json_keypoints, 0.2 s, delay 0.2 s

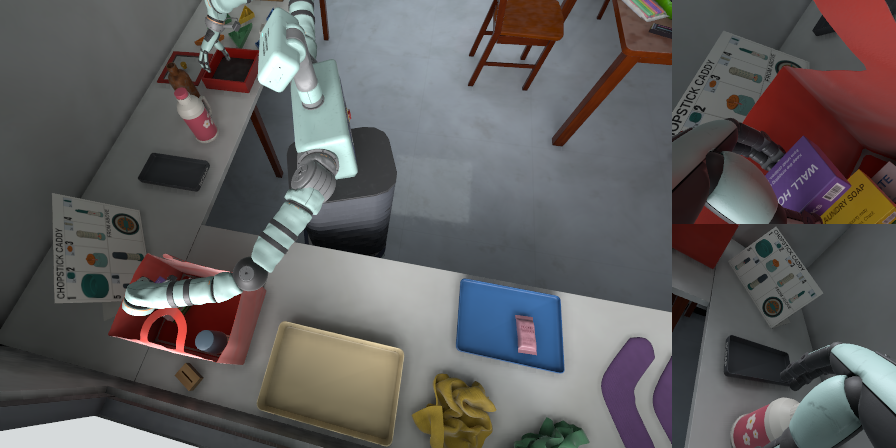R 372 -351 383, 0 0 -100, 84 54 0, 73, tips 13 -4 105, 18 82 106, 4 82 105. L 615 419 200, 0 -1 -100, -77 63 0, 43, tips 14 -10 105, 17 -65 105, 4 -66 105. Base. Camera 4 734 1183, 2 -42 -91, -99 12 -7
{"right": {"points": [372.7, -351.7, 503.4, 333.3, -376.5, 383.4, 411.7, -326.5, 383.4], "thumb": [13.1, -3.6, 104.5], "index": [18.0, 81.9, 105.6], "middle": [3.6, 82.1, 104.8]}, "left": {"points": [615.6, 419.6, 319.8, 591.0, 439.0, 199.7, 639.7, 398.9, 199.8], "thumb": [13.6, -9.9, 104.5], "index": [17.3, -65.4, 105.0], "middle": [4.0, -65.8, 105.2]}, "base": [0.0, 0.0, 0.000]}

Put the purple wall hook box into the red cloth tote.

{"right": {"points": [373.4, -352.3, 502.9, 334.0, -377.0, 383.0, 412.2, -327.1, 382.9], "thumb": [13.0, -3.4, 104.6], "index": [17.9, 82.1, 105.9], "middle": [3.7, 82.2, 104.8]}, "left": {"points": [617.6, 418.6, 242.4, 598.7, 433.5, 122.4, 636.1, 402.9, 122.4], "thumb": [13.6, -21.9, 102.6], "index": [17.7, -57.6, 104.0], "middle": [4.3, -62.0, 104.4]}}
